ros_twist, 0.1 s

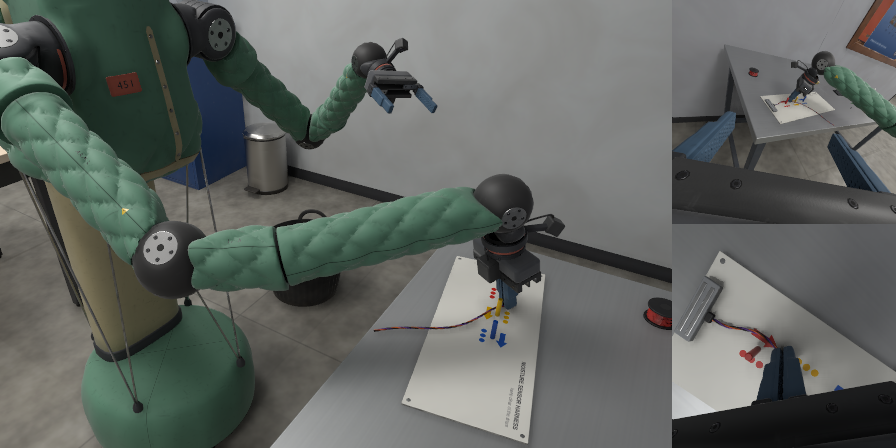R 974 110 822, 12 23 -97, 88 -48 0, 2. L 617 368 1033, 85 -45 -29, -42 -90 14, 110. Camera 1155 -624 1382, -52 69 -51, 80 60 0

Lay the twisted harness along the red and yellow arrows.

right_twist: {linear: {x: 0.000, y: 0.000, z: 0.000}, angular: {x: 0.00, y: 0.02, z: 0.01}}
right_gripper: {position: 0.014}
left_twist: {linear: {x: 0.000, y: 0.000, z: 0.000}, angular: {x: 0.00, y: 0.00, z: 0.00}}
left_gripper: {position: 0.110}
